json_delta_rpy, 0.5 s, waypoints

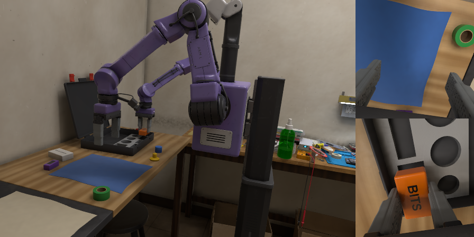R 491 -229 863, 0 0 -100, 100 6 0, 39. L 407 268 958, 0 0 -100, 0 100 0, 94. Base. Camera -71 1024 1226, 28 -94 -21, -95 -30 7

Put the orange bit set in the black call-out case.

{"right": {"position": {"x": 0.4, "y": 0.0, "z": -30.9}, "rotation": {"roll": 0.0, "pitch": -0.1, "yaw": 0.0}, "grip": 0.00}, "left": {"position": {"x": 0.2, "y": 0.0, "z": -0.2}}}
